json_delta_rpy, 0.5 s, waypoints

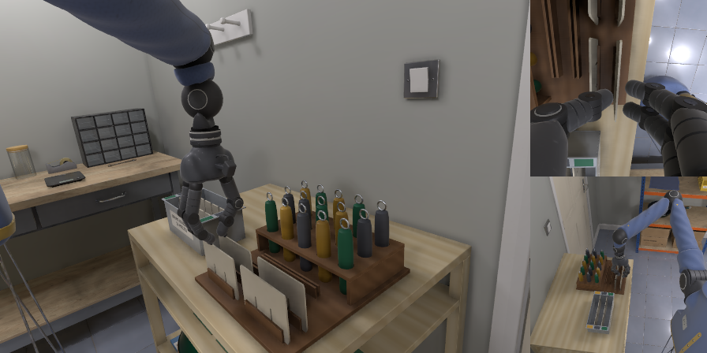R 428 -564 145, -6 2 -100, -98 17 7, 13, tips 0 -19 177, 15 17 178, -15 17 178. Base. Camera 67 -1084 432, 68 67 -28, 68 -73 -10

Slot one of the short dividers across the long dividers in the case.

{"arm": {"position": {"x": -3.4, "y": -6.2, "z": 0.4}, "rotation": {"roll": -0.1, "pitch": 0.0, "yaw": 0.0}, "thumb": {"thumb_x": 0.0, "thumb_y": 0.7, "thumb_z": 0.0}, "index": {"index_x": 0.0, "index_y": -0.2, "index_z": 0.5}, "middle": {"middle_x": 0.0, "middle_y": 0.3, "middle_z": 0.1}}}
